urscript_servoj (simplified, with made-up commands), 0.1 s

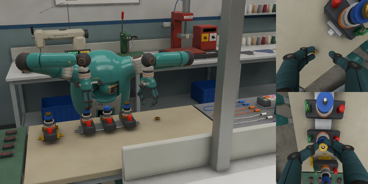R joints 133 72 -82 113 113 -91 65, 450 -156 135, -1 0 -100, 100 8 -1, 15, tips 0 -16 145, 12 12 146, -12 20 147. L joints 119 73 -68 116 -74 95 -68, 448 169 107, 1 -1 -100, -77 -64 0, 36, tips 0 27 145, 12 -27 146, -12 -26 147. Torso joints 368. Base. Camera 1867 -319 688, -90 28 -33, 30 96 -1
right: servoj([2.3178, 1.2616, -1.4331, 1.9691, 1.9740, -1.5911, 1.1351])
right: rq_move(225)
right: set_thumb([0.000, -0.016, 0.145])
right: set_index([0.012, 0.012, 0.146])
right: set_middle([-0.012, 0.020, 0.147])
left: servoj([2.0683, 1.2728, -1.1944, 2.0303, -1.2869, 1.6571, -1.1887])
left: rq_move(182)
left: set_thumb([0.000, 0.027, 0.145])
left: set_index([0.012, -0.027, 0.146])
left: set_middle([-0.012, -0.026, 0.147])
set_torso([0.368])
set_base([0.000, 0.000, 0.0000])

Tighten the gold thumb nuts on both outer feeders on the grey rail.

right: servoj([2.3177, 1.2669, -1.4346, 1.9641, 1.9715, -1.5984, 1.1308])
right: rq_move(255)
right: set_thumb([0.000, 0.013, 0.128])
right: set_index([0.012, -0.002, 0.139])
right: set_middle([-0.012, -0.009, 0.133])
left: servoj([2.0040, 1.3659, -1.2096, 2.0719, -1.3255, 1.6218, -1.1042])
left: set_thumb([0.000, 0.026, 0.145])
left: set_middle([-0.012, -0.027, 0.146])
